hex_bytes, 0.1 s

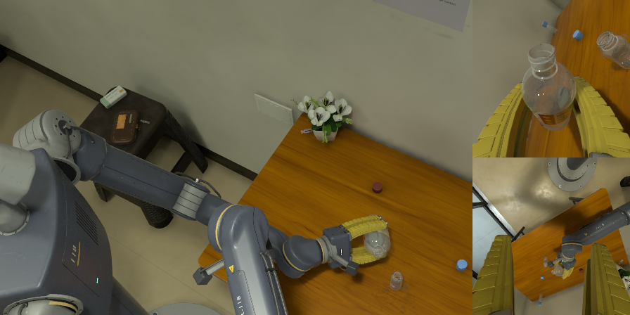R -142 1136 420, 0 100 0, -31 0 95, 110. L 146 1424 621, 92 28 29, -6 80 -60, 60. Camera 2272, -14 84 53, 99 16 0

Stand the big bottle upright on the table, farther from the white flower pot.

8008008008008008000027E37FB77B78281F750868
